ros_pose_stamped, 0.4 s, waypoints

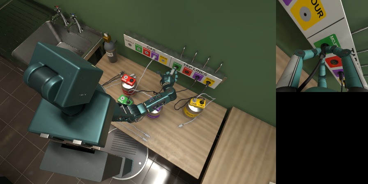R 557 -335 287, 92 -32 -22, -18 -85 49, 12, tips 0 -12 150, 16 9 151, -11 6 150. Base. Camera -86 -217 1293, 40 10 -91, 18 -98 -2
pose: {position: {x: 0.5565, y: -0.3351, z: 0.2872}, orientation: {x: 0.778, y: 0.072, z: 0.567, w: 0.260}}
gripper: {position: 0.0121}
thumb: {thumb_x: 0.0000, thumb_y: -0.0115, thumb_z: 0.1497}
index: {index_x: 0.0161, index_y: 0.0093, index_z: 0.1509}
middle: {middle_x: -0.0111, middle_y: 0.0064, middle_z: 0.1499}
base: {forward: 0.0000, left: 0.0000, turn_left: 0.000}

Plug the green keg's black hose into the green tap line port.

pose: {position: {x: 0.5633, y: -0.3382, z: 0.2874}, orientation: {x: 0.778, y: 0.072, z: 0.567, w: 0.260}}
gripper: {position: 0.0285}
thumb: {thumb_x: 0.0010, thumb_y: 0.0144, thumb_z: 0.1317}
index: {index_x: -0.0250, index_y: -0.0128, index_z: 0.1098}
middle: {middle_x: 0.0269, middle_y: -0.0106, middle_z: 0.1168}
base: {forward: 0.0001, left: 0.0000, turn_left: 0.000}
